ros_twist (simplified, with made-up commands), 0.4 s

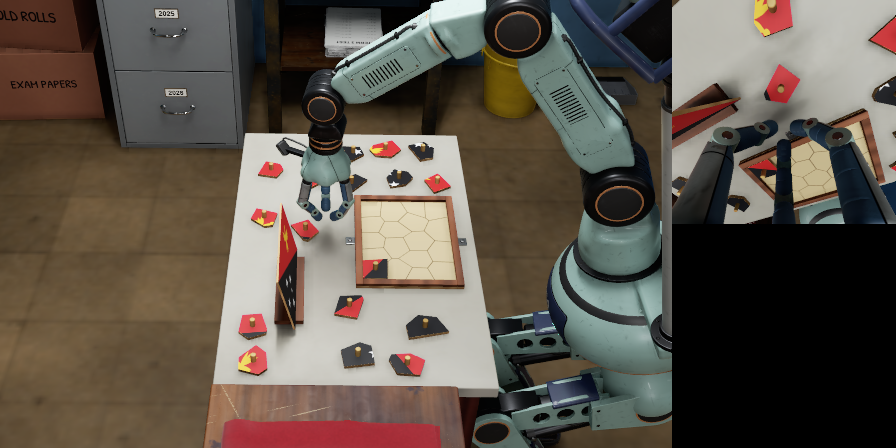R 493 -58 67, -1 1 -100, -85 -52 0, 17, tips 0 -17 146, 14 8 146, -14 8 146. Base. Camera 486 1253 1178, -1 -75 -66, -100 0 1

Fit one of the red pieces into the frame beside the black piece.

twist: {linear: {x: 0.080, y: -0.034, z: -0.032}, angular: {x: -0.01, y: 0.00, z: -0.51}}
gripper: {position: 0.017}
thumb: {thumb_x: 0.000, thumb_y: 0.000, thumb_z: 0.000}
index: {index_x: 0.000, index_y: 0.000, index_z: 0.000}
middle: {middle_x: 0.000, middle_y: 0.000, middle_z: 0.000}
cmd_vel: {linear: {x: 0.000, y: 0.000}, angular: {z: 0.000}}
